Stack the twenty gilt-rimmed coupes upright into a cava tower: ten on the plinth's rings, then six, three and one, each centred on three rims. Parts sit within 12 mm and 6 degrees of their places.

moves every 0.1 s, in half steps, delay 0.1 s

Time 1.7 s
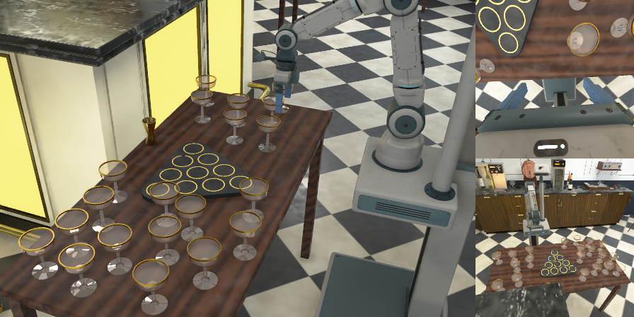C533 R538697636501600500532500595110e614599615

hold
R500494500
R500482500e500482500
R500466500e500464500
R500452500e500454500
R500446500e504454499
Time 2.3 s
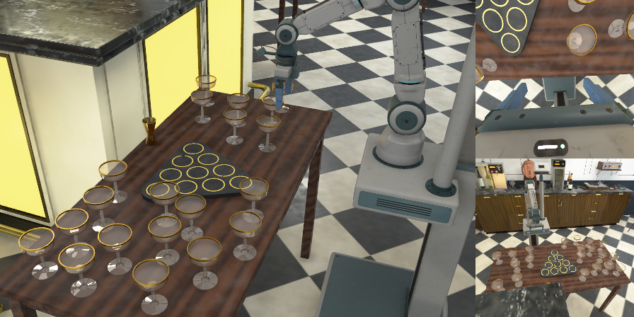C533 R538690636501600500532500595110e614593615

R500450500e502456499
R500456500e500458500
R500460500e500458500
R500466500e496458501
R500480500e494466502
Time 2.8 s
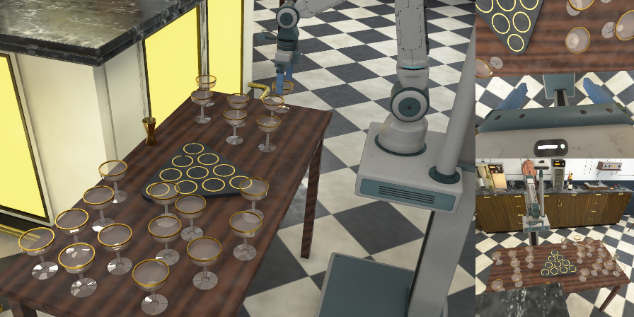C533 R538678636501600500532500595110e615581615

hold
hold
hold
hold
hold
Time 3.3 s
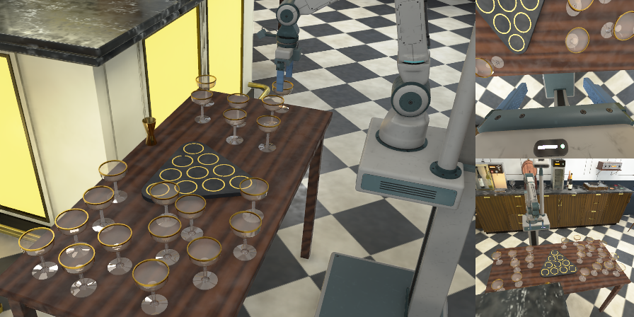C533 R538677636501600500532500595110e614579616

B503500500
B513500500
B527500501
B541500501
B552500501
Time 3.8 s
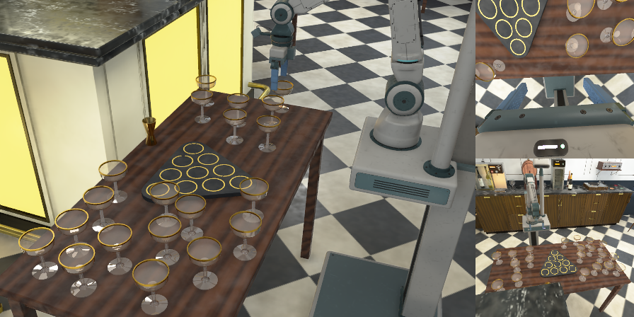C533 R528677639500600500532500595110e604579619

B559500501
B562500502
B561500502
B557500502
B549500501
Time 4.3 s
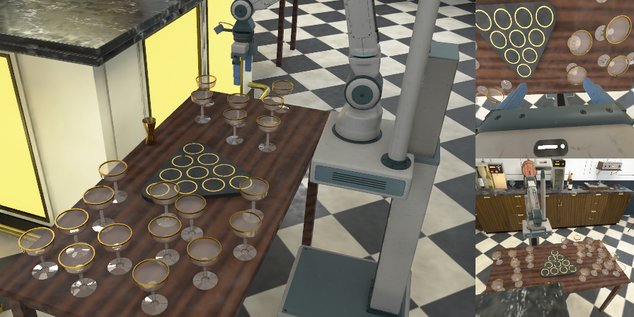C533 R498677649501600500531500595110e574579628

B538500501
B524500501
hold
hold
hold
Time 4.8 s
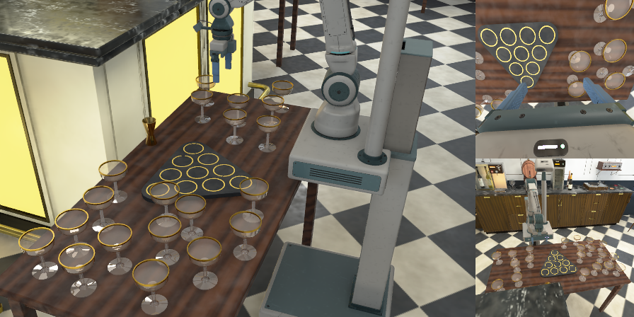C533 R487677652501600500531500595110e563579632

hold
hold
hold
hold
R497496492500500500496
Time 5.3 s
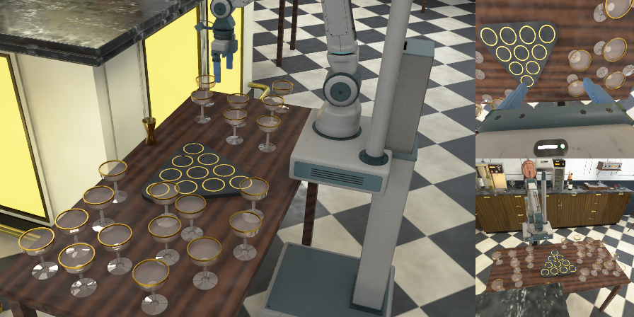C533 R488677652501600500531500595110e564579632

R491494480
R481502458500498500500
R472514438500496500500
R464526421500490500500
R461532412498486501500
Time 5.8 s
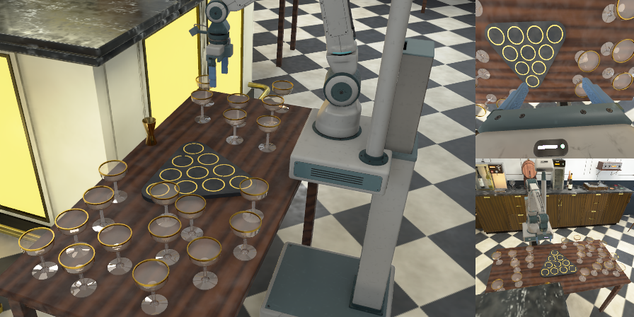C533 R483678641501600500529500596106e561580631

R461536406498484501500
R459538406500484500500
R459540406500484500500
R459540408499484503500
R462540409499484503500
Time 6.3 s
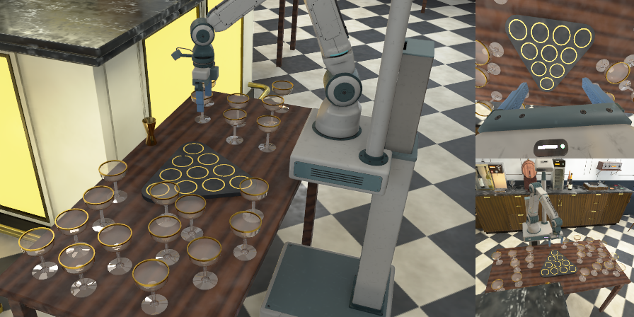C533 R472689617501600500514500599106e548584627

R461540408500484500500
R459542408500484500500
R459542408500482500500
R462542409498482501500
R460542410499484503500
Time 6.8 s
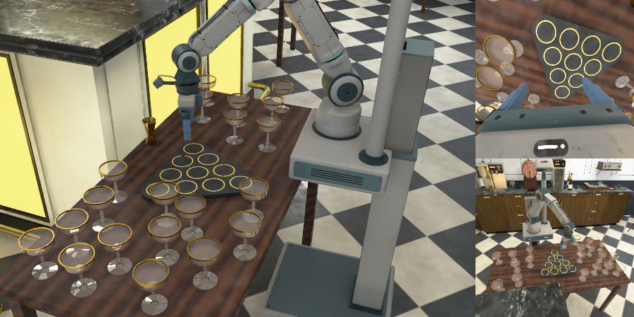C533 R460701590501600500497500600106e529595618

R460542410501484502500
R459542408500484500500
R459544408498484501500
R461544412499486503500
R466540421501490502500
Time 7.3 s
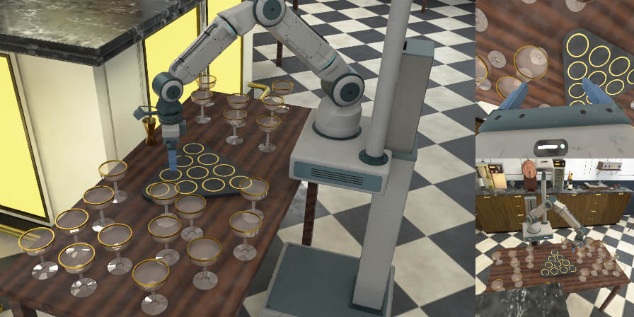C533 R450711568500600500484500599106e517606608

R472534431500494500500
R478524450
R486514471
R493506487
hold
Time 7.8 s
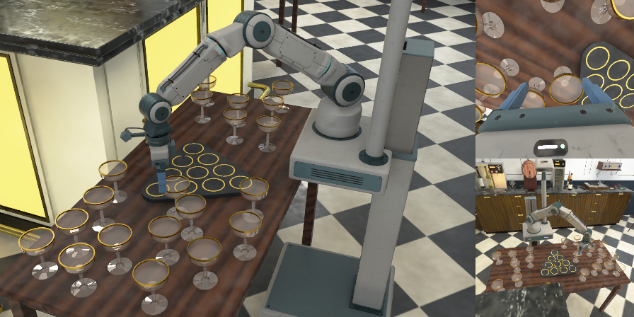C533 R444718554500600500480500598106e509619597

hold
hold
hold
R503488503500502500500
R507476508500506500500
R521474522500514500500
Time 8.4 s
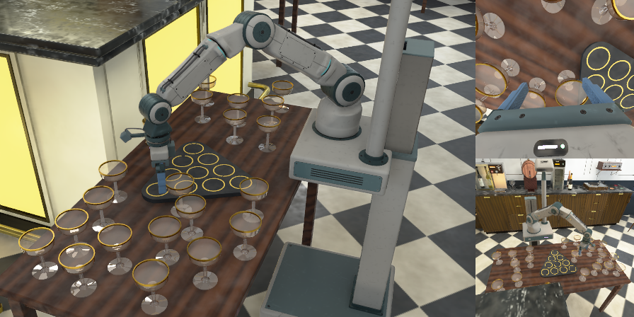C533 R445718554500600500481500598106e510619598

R535482539500524500500
R542496549500530500500
R542512549500530500500
R532522536500520500500
R520520521500510500500
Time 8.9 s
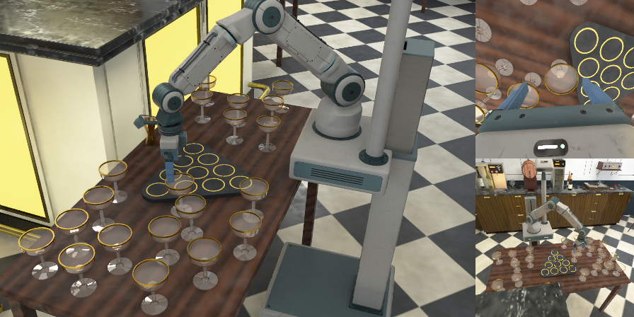C533 R453715564500600500502500600106e517609602

R510512509
hold
hold
hold
R500510500
R498522501
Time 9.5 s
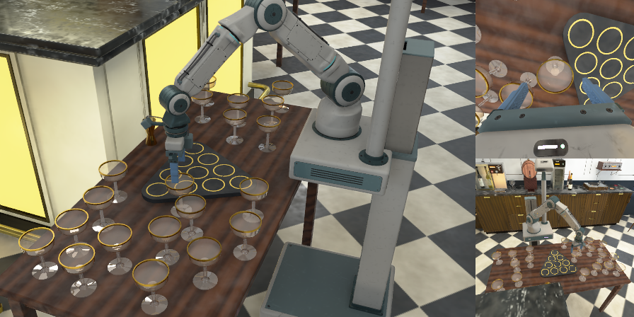C533 R456718566500600500506500600106e518607603

R498536501
R500544500
R501546502
R500540500
R500530500
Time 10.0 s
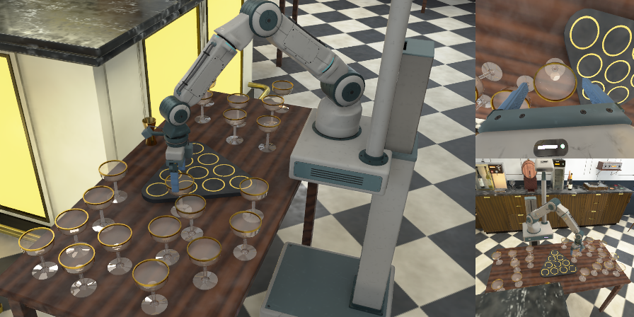C533 R456728567500600500506500600106e513613601

R500518500
R501508502
hold
R500500500
R500500500500500500476
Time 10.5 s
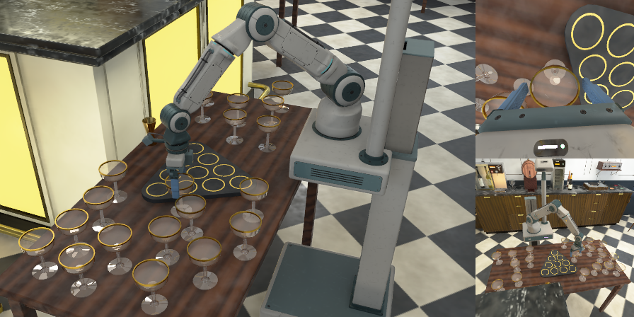C533 R456732567500600500506500600106e512614600

hold
hold
hold
R500498500
R500490500
R498478501
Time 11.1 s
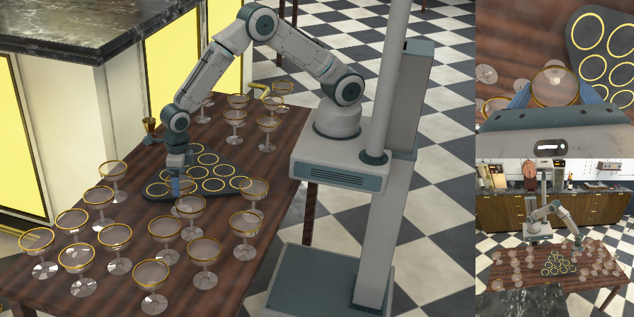C533 R456732567500600500506500600086e512614600

R490462501
R478452503500498500500
R462456520500494500500
R451466542500492500500
R441478563498492501500
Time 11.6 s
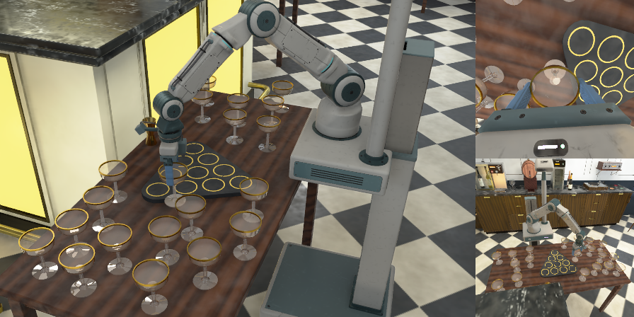C533 R450722569500600500503500600086e513612603

R437488573498492501500
R442500571500492500500
R452508561502492499500
R468510541
R479510524501498502500
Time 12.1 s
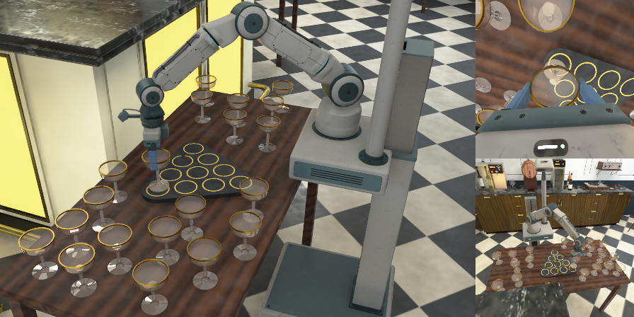C533 R435722586501600500496500600086e507617612

R493506511
hold
hold
R500498500
hold
R500506500
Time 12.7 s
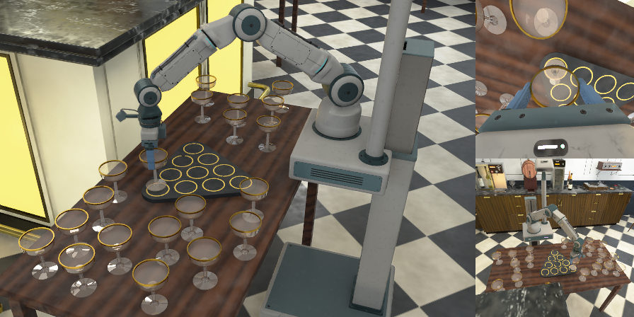C533 R433723588500600500496500600086e505619614

R500514500
R500518500
R501516502
R501512502
R501508502
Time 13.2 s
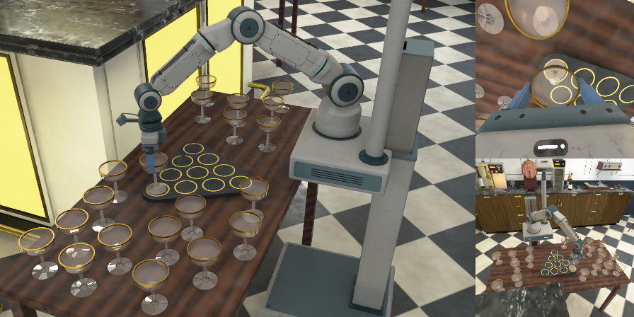C533 R433727588500600500496500600086e504621613

hold
hold
R500500500500500500510
hold
hold
hold
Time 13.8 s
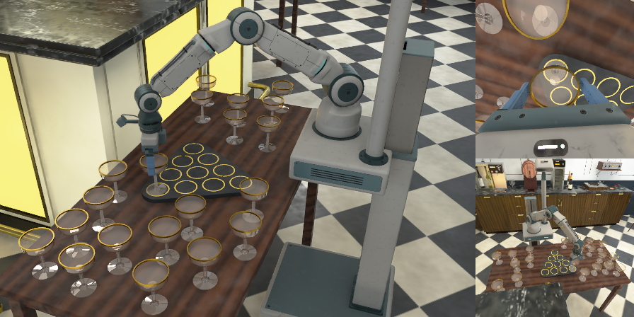C533 R433728589500600500496500600096e503622613

R500498500
R500490500
R500476500
R502460499
R506450500500500500509
R521456493
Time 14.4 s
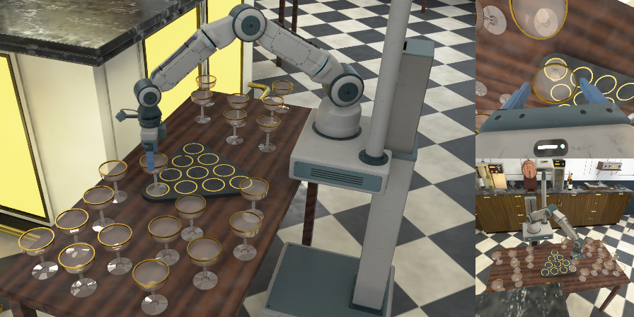C533 R434720588499600500496500600106e506618614

R540470486500498500500
R566482477500492500500
R587490470499486498500
R598496466499482498500
R599500463500480500500
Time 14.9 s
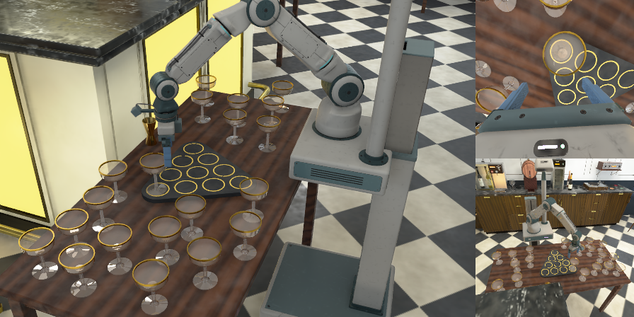C533 R452716582500600500487500599105e517605613

R600502465500480500500
R602504464500480500500
R600506465502480499500
R599506463501480497500
R599508463499480498500
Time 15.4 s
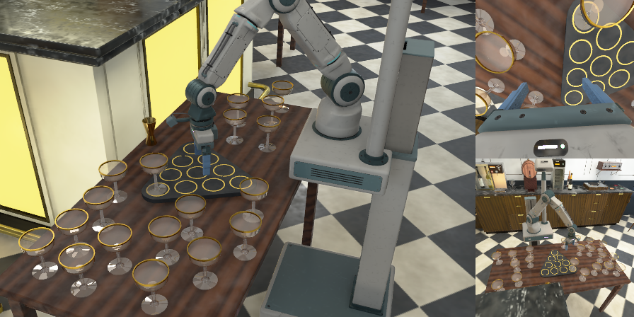C533 R478717572500600500468500595105e529596609

R600510465500480500500
R600512465500480500500
R598514466500480500500
R587516470499484498500
R574514474499490498500
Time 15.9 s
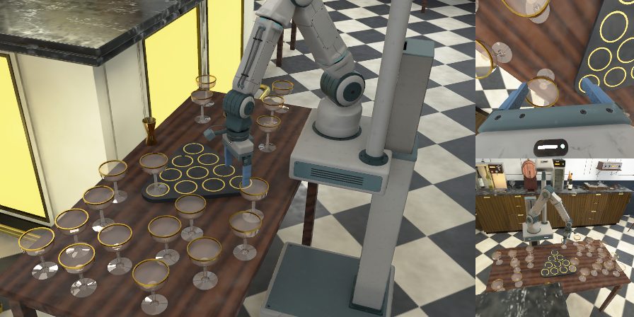C533 R504720563499600500452500588105e539591604

R553512482
R532508489
R513504495
hold
hold
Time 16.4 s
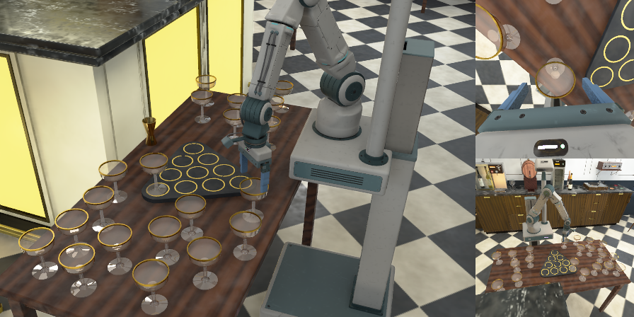C533 R512722560500600500451500587105e541591601

R503512501
R505524502
R504536501
R504540501
R502534499
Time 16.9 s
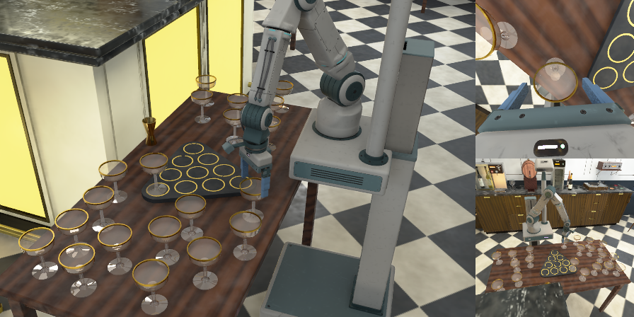C533 R513729561500600500451500587105e538594598

R500522500
R500510500
hold
hold
R498500501500500500476
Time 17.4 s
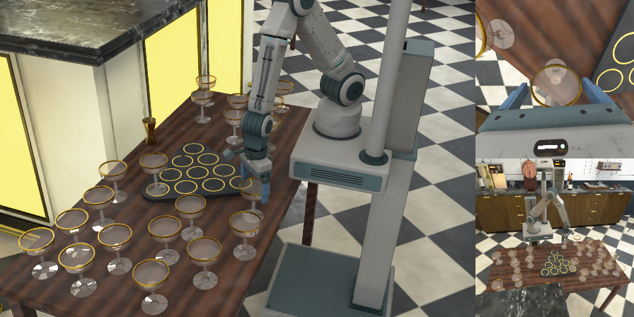C533 R513732561500600500451500587105e536596596

hold
hold
hold
R501498502
R501488502
R499478503
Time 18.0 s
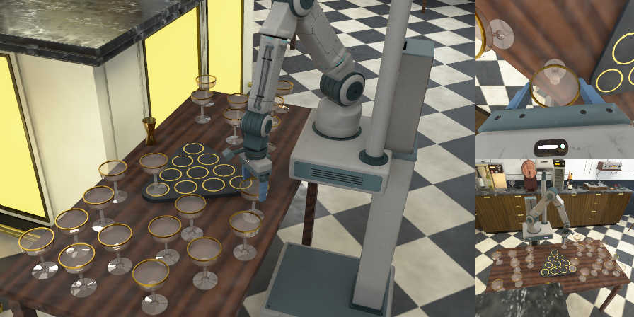C533 R513732561500600500451500587087e536596596

R486468513
R468464528
R444468547
R430474560500502500500
R420480568e477502555
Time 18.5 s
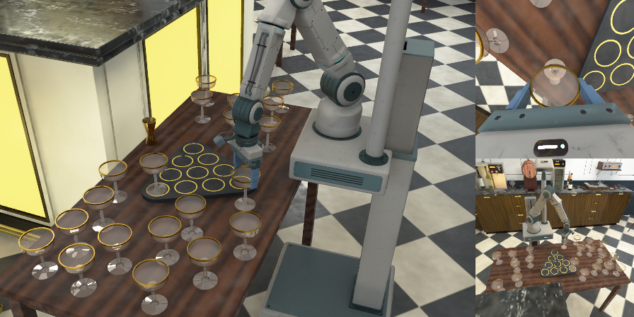C533 R504724568500600500451500587087e537592604

R415482572501502502500e474506552
R415486572501502502500
R415490572500504500500
R415492572
R412494571
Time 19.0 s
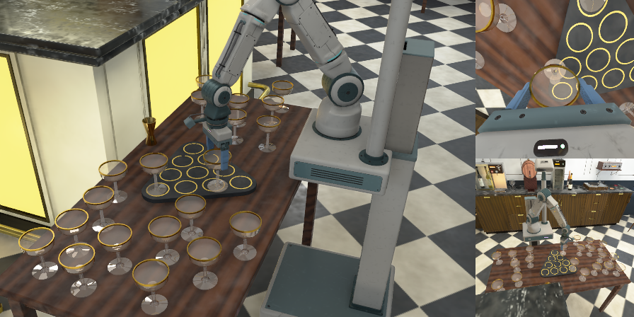C533 R482721587500600500453500588087e530594617

R414496568501502502500
R411498567
R410500563501504502500
R409502560
R413506549500502500500
